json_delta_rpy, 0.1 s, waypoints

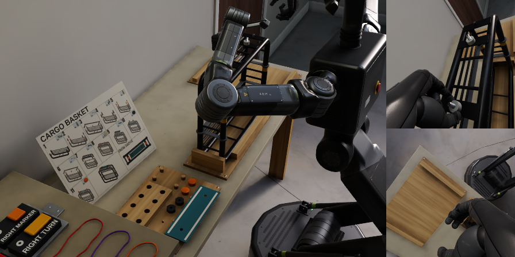R 431 -348 392, 79 8 -61, -61 -6 -79, 41, tips 15 19 124, 24 75 125, 6 75 125, -10 40 66, -21 39 60. L 385 136 388, 2 0 -100, -71 70 -1, 8, tips 16 -31 125, 15 -64 126, 7 -43 67, -10 -42 60, -22 -40 54. Base. Camera -310 1408 1180, 44 -67 -60, -83 -55 0

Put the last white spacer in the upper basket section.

{"right": {"position": {"x": 0.2, "y": -0.4, "z": -0.2}, "rotation": {"roll": 0.0, "pitch": 0.6, "yaw": -0.1}, "grip": 0.45, "thumb": {"thumb_x": -0.3, "thumb_y": -0.6, "thumb_z": 0.4}, "index": {"index_x": 0.0, "index_y": 0.3, "index_z": 0.8}, "middle": {"middle_x": -0.1, "middle_y": 0.5, "middle_z": -0.1}, "ring": {"ring_x": 0.0, "ring_y": 0.1, "ring_z": -0.3}, "little": {"little_x": 0.2, "little_y": 0.0, "little_z": 0.0}}, "left": {"position": {"x": -0.5, "y": 0.9, "z": -0.6}, "rotation": {"roll": -0.1, "pitch": 0.8, "yaw": 0.4}, "grip": 0.12, "thumb": {"thumb_x": -0.1, "thumb_y": 3.4, "thumb_z": 0.1}, "index": {"index_x": 0.1, "index_y": -2.6, "index_z": 0.1}, "middle": {"middle_x": -0.1, "middle_y": -0.1, "middle_z": 0.2}, "ring": {"ring_x": -0.1, "ring_y": -0.1, "ring_z": 0.1}, "little": {"little_x": 0.4, "little_y": 0.0, "little_z": 0.0}}, "base": {"forward": -0.2, "left": 0.0, "turn_left": 0.0}}
